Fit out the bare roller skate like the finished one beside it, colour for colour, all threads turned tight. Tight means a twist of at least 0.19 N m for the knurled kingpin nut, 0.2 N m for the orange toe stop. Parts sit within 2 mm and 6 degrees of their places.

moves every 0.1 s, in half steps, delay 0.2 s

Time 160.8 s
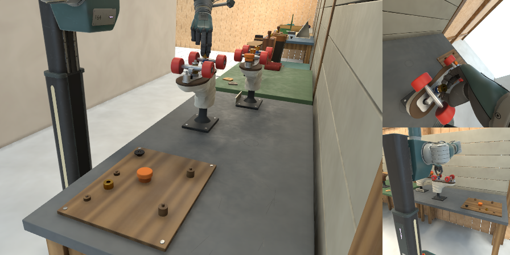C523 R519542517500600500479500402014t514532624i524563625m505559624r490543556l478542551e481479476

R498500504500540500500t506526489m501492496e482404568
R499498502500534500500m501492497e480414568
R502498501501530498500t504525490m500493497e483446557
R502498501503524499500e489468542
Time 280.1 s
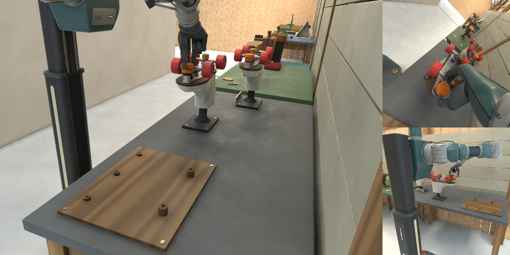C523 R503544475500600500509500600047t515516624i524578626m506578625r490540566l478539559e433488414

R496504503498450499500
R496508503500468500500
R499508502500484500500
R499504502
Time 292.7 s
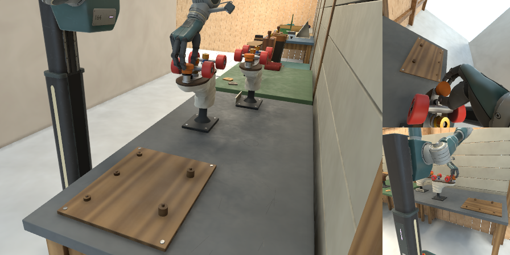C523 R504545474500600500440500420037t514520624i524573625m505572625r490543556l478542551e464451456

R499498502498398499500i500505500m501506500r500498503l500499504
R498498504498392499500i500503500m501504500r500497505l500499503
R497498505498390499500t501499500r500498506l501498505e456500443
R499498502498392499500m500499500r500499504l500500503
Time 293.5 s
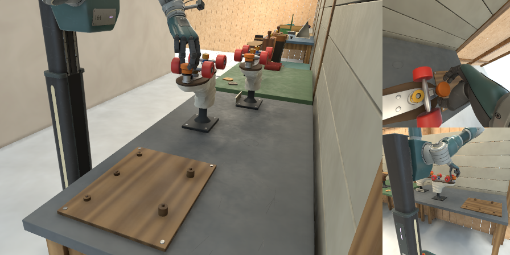C523 R504545475500600500564500423047t515516624i524578625m506578625r490540563l478540557e446453433

R500498500500392500500r500500502l501500501
R499498502498394499500
R499498502499408497500e439506470
R502500501501426498500l500499501
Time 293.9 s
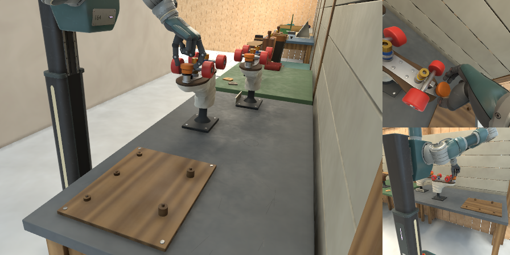C523 R503545475499600499599501488047t515516624i524578625m506578625r490540565l479540559e429462418

R502500501502436501500
R502500501500440500500e487502495
R502498501501442498500e487536482
R499498502501442498500e488570471
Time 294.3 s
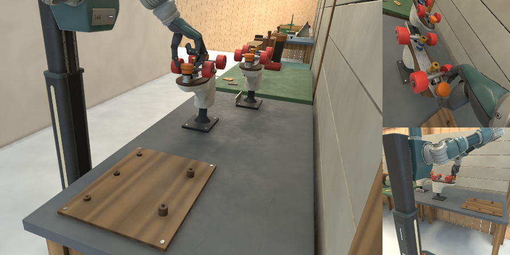C523 R503545475499600500592501539047t515516624i524578625m506578625r490540566l479539560e424461417

R497500501500442500500e494584472
R499500502498432499500e507596479
R499500502497420501500e524598490
R499500502498408499500
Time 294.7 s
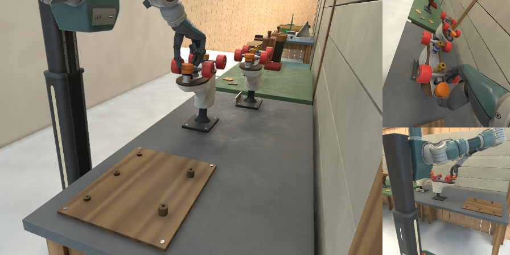C523 R503545475500600500570500572047t515516624i524578625m506578625r490540566l479539560e423476412

R498500504498398499500
R500498504500398500500
R497500505500414500500e563512531
R498502504500436500500
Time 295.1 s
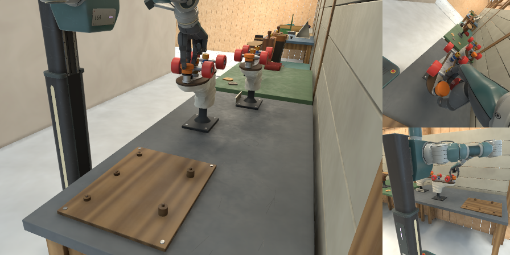C523 R503545474500600500512500599047t515516624i524578625m506578625r490540566l479539560e434487415

R497504501498456499500
R499506502498472499500
hold
hold
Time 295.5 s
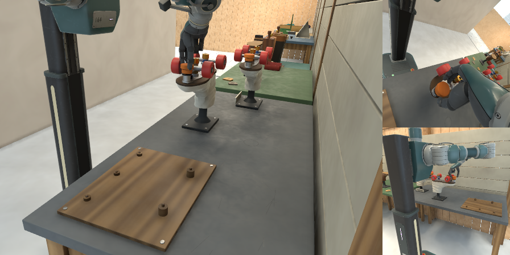C523 R503545475500600500471500596047t515516624i524578625m506578625r490540566l479539560e442489419

hold
Rt500502500i500498500m500498500
Rt500505500i500495500m500495500
R498500504500502500500t500505500i500495500
R498500504500506500500t500505500i500495500m500495500
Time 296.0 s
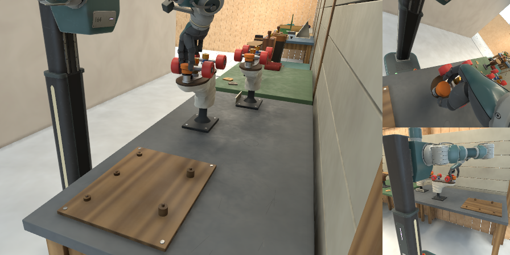C523 R504546475500600500468500595043t515517624i524576625m506576625r490540566l479539560e442489419

R499498502500516500500t500504500i500495500m500496500
R499498502500530500500t500507499m500497499
R497498501500562500500t502524493i498489497m500490496r500501498l500501498
R497500501500594500500t505538485i497481494m500483493r500500497l501500497e430486465
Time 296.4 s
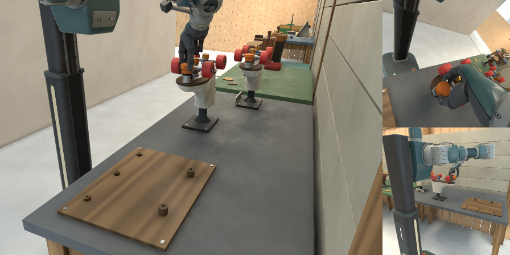C523 R504546475500600500478500598036t514520625i524572626m506571625r490540566l479539560e440489418

R497498501500608500500l501501497
R498498504501604498500t505535487i498479494m500482494r500500497l501501497e433456478
R498498504501594498500t505532488i498480494m499483494r500500497
R497498505500584500500t504529490i498483495m499485495l500500498
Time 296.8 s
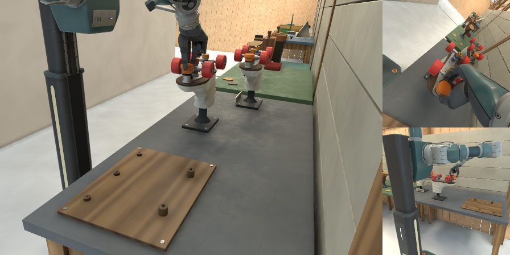C523 R504546474500600499544501590032t514524624i524572625m506571625r490540563l479540556e426484412

R499498506500576500500t504524493i498486497m499488496r500500497l500500498
R499498506500572500500t503517496i498490498m500492498l500500498e489482499
R497498505500574500500t503514497i498491498m501493498r500501497l500501498e497512496
R498500504500576500500t503512498i498492499m501494499l500501498
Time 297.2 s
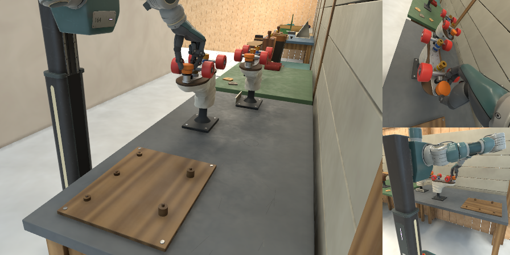C523 R503546474499600499584501554033t514523624i524571625m505570625r490540559l479540554e421477412

R498500504500582500500t504511498i499493499m500495499r500501498l500501498
R500500504500590500500t504515497i499491498m500493498
R499500506500600500500t504516496m500492497r499501499
R500500504500610500500t504517496i499490497
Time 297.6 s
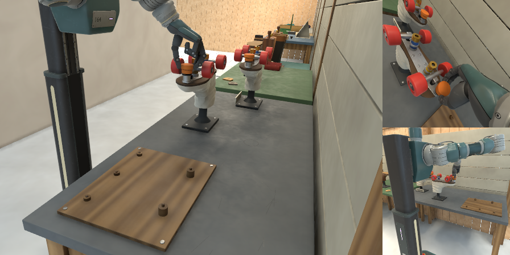C523 R503546474499600500600501501034t514522624i524572626m506571625r490541557l478541552e426479412

R500500504498616499500t504519495i499489497m500492497r499501499e603492557
R500500504497620501500t505522494i498488497m500490497r500502499
R499500506499620502500t505526493i498487497m500489497e599494573
R501500507499620502500t505527492m500488496e587470580
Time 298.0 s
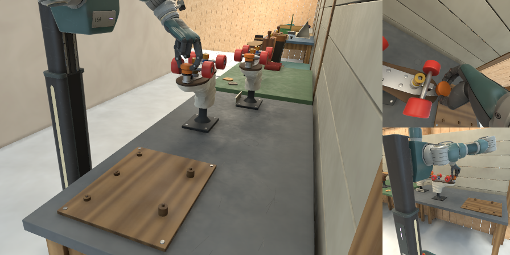C523 R503546474500600501572500430033t514522624i524571625m506570625r490542556l478542551e444478422

R499500506499620502500i498486496e572436590
R500500504499620502500t506525493i498486497e557430589
R500500504499618502500t506524494m500489497e543444577
R500500504499600502500e530464559
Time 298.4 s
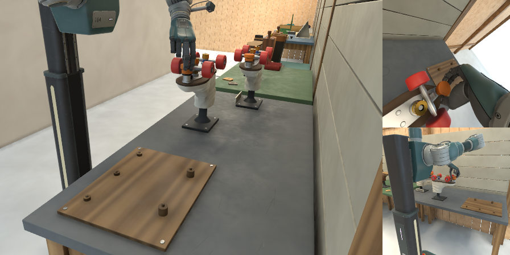C523 R503546474501600500497500400033t514523624i524571625m506570625r490543556l478542551e459468438

R502500505501578503500t505522494i498487497m500490497e519450562
R500500504502554501500t504519495i498489497m500491497e509434568
R501500503500536500500t504517496i499490498m500492498e506436566
R501500503500518500500t504516497
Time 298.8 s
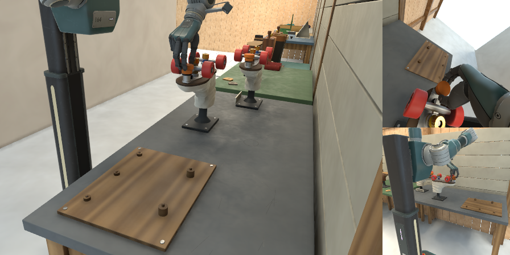C523 R503546475500600500444500417033t515523624i524572626m506570625r490543556l478542551e463458451

Rt503517496i499489498
hold
hold
R503498504t503513497i499492498m500494498e501498507
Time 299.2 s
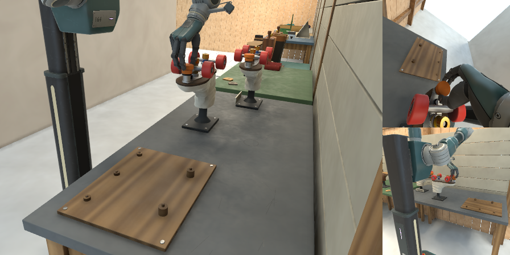C523 R503546475500600500437500422033t515522624i524572626m506570625r490543556l478542551e464453455

R501498503500496500500t501505499i499497499m500498499
R501496503500490500500t500499500i500501500m500501500
R501492503499478502500t500499500i500501500m500501500e497506485
R501494503499446502500t500498500i500502500m500502500e492522460
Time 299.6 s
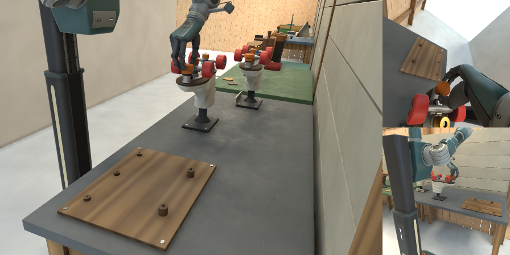C523 R503546474500600500439500421035t515521624i524573625m506571625r490543556l478542551e463452456

R498496504500414500500t500498500i500502500m500502500
R498498504500394500500t500495500i500505500m500504500r500499501l500500501
R497496505498390499500m500505500r500498503
R497498505498392499500r500496505l501498505
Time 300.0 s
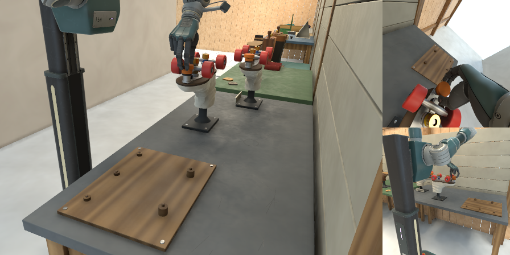C523 R504545474500600500486500401041t515519624i524575626m506574625r490543556l478542551e459453449

R499500502498392499500r500498506l500499503e447504433
R500500500498392499500l501497504e437520419
R499498502498392499500l501498503e425540406
R499498502498392499500r500500502
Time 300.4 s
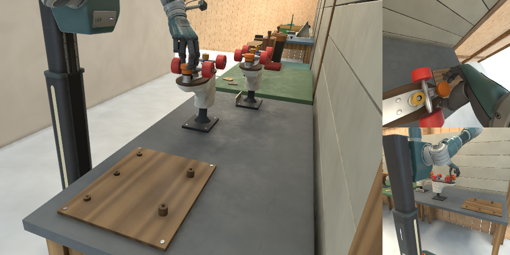C523 R504545475500600500558500418047t515516624i524578626m506578625r490540562l478540555e449453437

R499498502500392500500r500500502l500500502e407564406
R499498502500394500500r500500502
R500500500501398498500r500500502
R502500501499410497500l500501501
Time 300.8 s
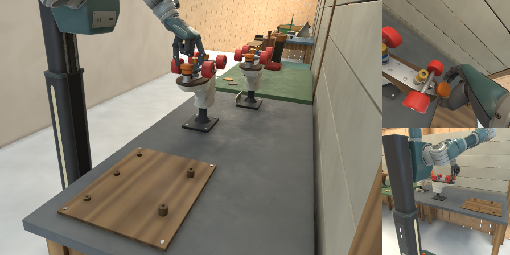C523 R503545475499600500598501480047t515516624i524578626m506578625r490540565l479538558e432464419

R502500501500424500500
R502498501500434500500e478492495
R502498501500436500500e485512490
R500498500501438498500e488548480
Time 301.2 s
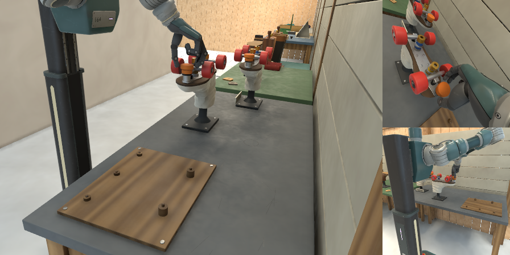C523 R503545475499600499593501536047t515516624i524578626m506578625r490540566l478539559e423465416

R499500502501438498500e492578473
R497500501498434499500e502586479
R499500502497422501500e518594487
R499500502497412501500e534582500
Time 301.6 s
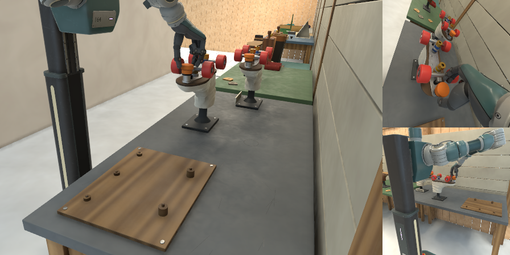C523 R503545475500600500570500572047t515516624i524578626m506578625r490540566l478539559e422477412

R498502504500402500500
R498500504500396500500
R500498504500406500500
R500498504500424500500e561510530
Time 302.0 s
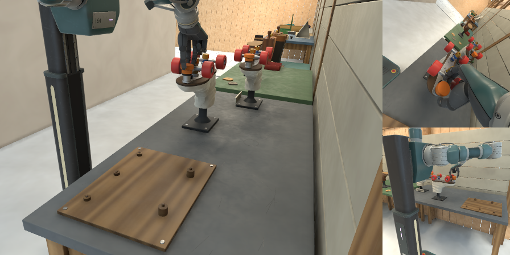C523 R503545474500600500512500599047t515516624i524578626m506578625r490540566l478539559e432489414

R498502504498446499500
R496508503498464499500
R496510503498482499500
R499502502500494500500
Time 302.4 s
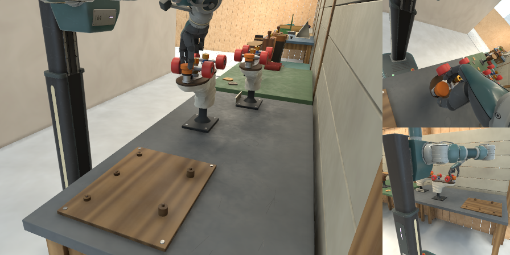C523 R503546475500600500470500595047t515516624i524578626m506578625r490540566l478539559e441491418

R499500502500498500500
hold
hold
Rt500505500i500495500m500496500
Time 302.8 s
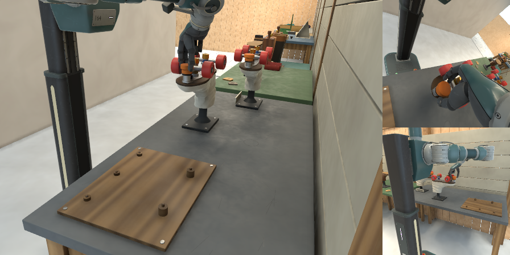C523 R503546475500600500467500594047t515516624i524578626m506578625r490540566l478539559e442492419

R498498504500502500500m500495500
R498498504500504500500t500505500i500495500m500495500
R499498502500506500500t500504500i500494500m500495500
R499498502498514499500t500501500m500495500
R498500504498530499500t501515497i499492498m500493498r500500499l501500499
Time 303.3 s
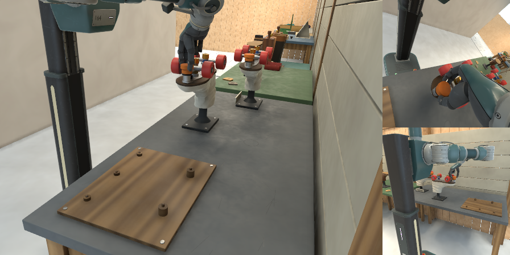C523 R503546475500600500469500595037t515520624i524573626m506573625r490540566l478539559e442492419

R499500502500564500500t503531490i498485496m500487495r500500497l501500497
R500500500500596500500t504540485i497481494m500483493e427488463
R499498502501608498500t504536487i497483495m500485494r500500497
R499498502501604498500t504534488i497481495m499483494r500500497l500500498e432462475
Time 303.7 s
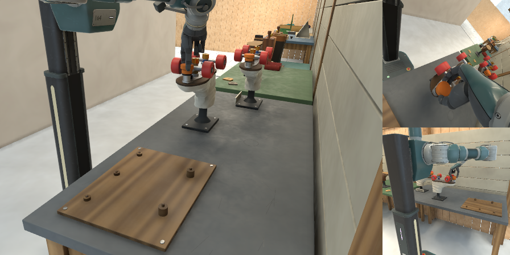C523 R503546475499600499509501600033t515523624i525571625m506571625r490540564l479539557e433491414

R499498502503594499500t504531490i497483496m499485495l501500498
R500498504500586500500t503526492i498486496m500488496r500500497l501501498
R500498504500580500500t502520495i498488497m500490497r500500497l500501498
R500498504500576500500t501514497i499492498m500494498l500500498e491466500
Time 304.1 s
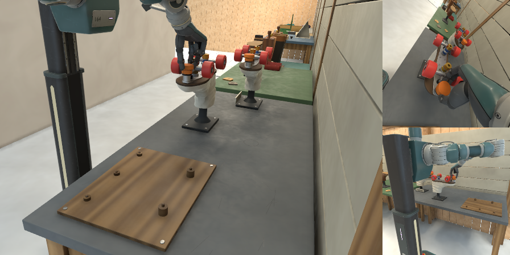C523 R503546474500600499569501573033t515523624i524571626m506571625r490540561l479539555e422484410

R498498504503576499500t501511498i499493499m500495499r500501497l500500498
R498500504500576500500t501510498i499494499m500496499l500501498
R498500504500580500500t502513497i498493498m500495498e527496510
R501500503500590500500t503516497i498491498m500492498r499501499
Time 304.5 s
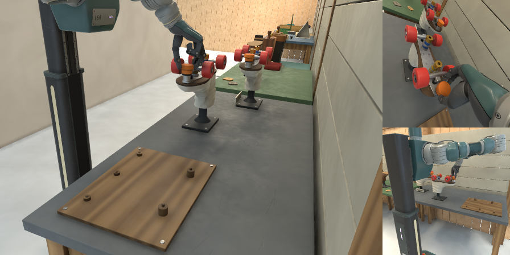C523 R503546475499600500596501528034t514522624i525571626m506571625r490540557l479540552e422479411

R501500503501600498500t503519495i498489497m500491497r499502499l500501499
R501500503501610498500t504525493i498486497m500488496e588492542
R501500503500618500500
R501500503500620500500e606494570
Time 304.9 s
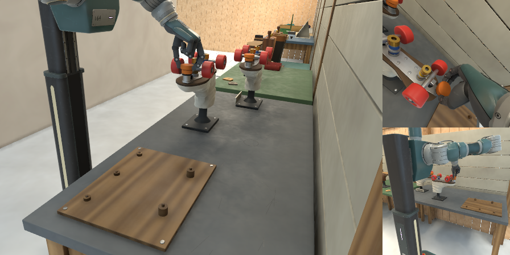C523 R503546475500600500593500463033t515522624i524571625m506571625r490542556l478542551e435479416

R500500504501620503500m500490497r500501500e593498568
R498500504501620503500t503523494i498489497e583470578
R498500504501622503500t503521494m500491497e571438588
R498500504499622502500t503520495i499490497m500492497e557428589
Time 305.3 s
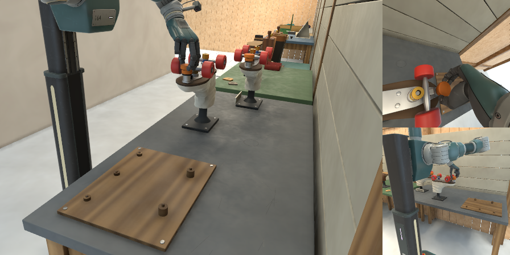C523 R504546474500600501536501407033t514522624i524570625m506570625r490543556l478542551e454476429

R498500504499618502500t503518496i499491498m500492498e541444576
R497500505502598501500e527460560
R497500505502574501500t504519496i498490498e516438567
R497500505502550501500e511426574
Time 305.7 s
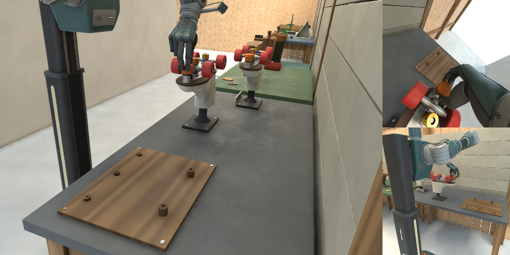C523 R504546474500600499460499408033t515522624i524571625m505571625r490543556l478542551e463464445

R500500504500534500500e506436569
R500500504502518501500
Rt501517496
Rt501516496m501492497
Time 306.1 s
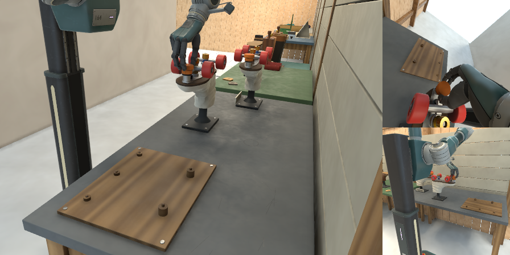C523 R503546475500600499437499422033t516523624i524572626m505571625r490543556l478542551e464452457

Rt500515497i498490498m501493498
hold
Rt500508499i499495499m500496499
Rt500501500i501500500m499500500
R498496504500494500500t500499500i500501500m500501500
R498494504500486500500t500499500i500502500m500502500
R499494502498462499500t500498500i499502500m500502500e492510473
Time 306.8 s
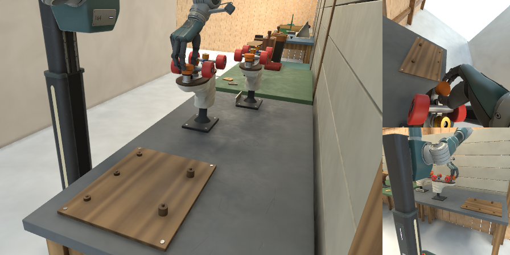C523 R503546475499600500437500422036t516521625i525573626m505572625r490543556l478542551e464452456

R499496502498430499500t500497500i500502500m500502500e485518456
R499498502501404498500t500495500i500504500m500505500r500498503l500499503
R499498502501392498500t499496500r500497504
R498496504498390499500m501503500r500498507l501498506
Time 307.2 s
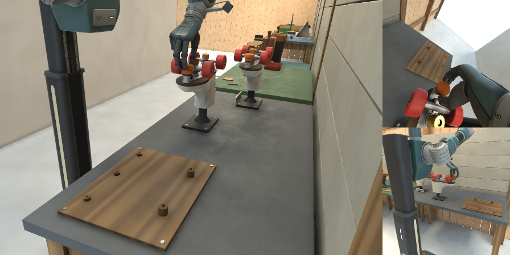C523 R504545475499600500467500405041t516519625i524575626m506574626r490543556l478542551e461453450

R498498504498392499500l500499504e454506437
R499498502498392499500r500500504l500500503
R499500502498392499500r500500502l500500502e433530412
R499498502498392499500r500500502e421544406
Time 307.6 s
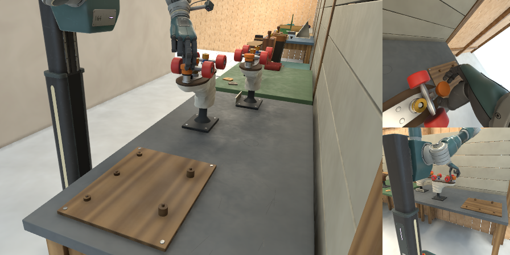C523 R503545475499600500541500409047t515516625i524578626m506578626r490540563l478540557e451453438

R499500502500392500500r500500502e409560402
R500498500501392498500l501500501
R499500502499392497500e410528439
R499498502499402497500
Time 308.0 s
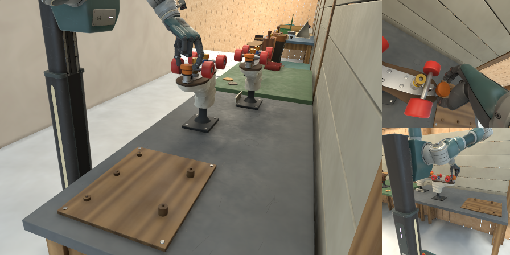C523 R503545475499600500593501462047t515516625i524578626m507578626r490540566l478540558e434462421

R501498503500420500500l500499501
R502498501500432500500
R502500501500438500500
R500498500500442500500e488518489
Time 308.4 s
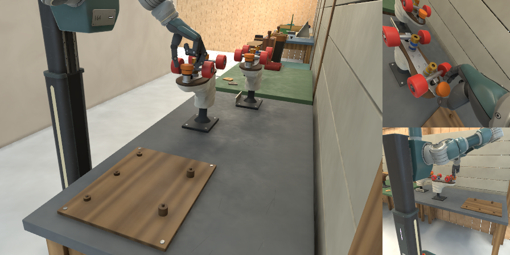C523 R503545475499600499597501525047t515516625i524578626m507578626r490540566l479539559e425462417

R500498500501444498500e489552478
R499500502501442498500e493580471
R499500502498438499500e501590476
R499500502497424501500e517602484
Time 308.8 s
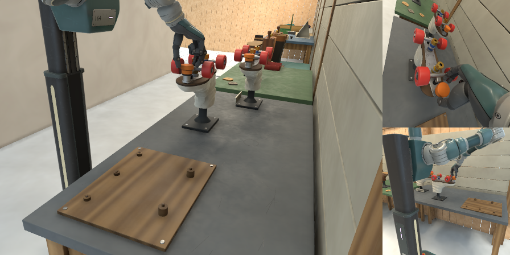C523 R504545475500600500579500561047t515516625i524578626m507578626r490540566l478539560e423470413

R496500503497412501500
R497502501500400500500
R500500504501396498500
R500498504500408500500
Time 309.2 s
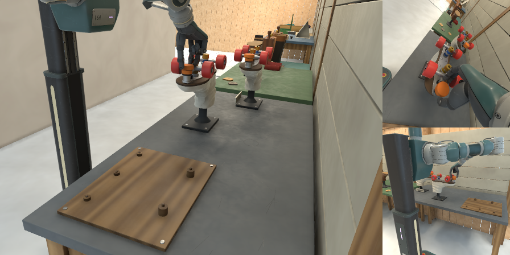C523 R503545474499600499537501593047t515516625i524578626m507578626r490540566l478539560e429485413

R500498504498426499500
R498502504498448499500e538502522
R496508503500466500500
R497506501499482502500
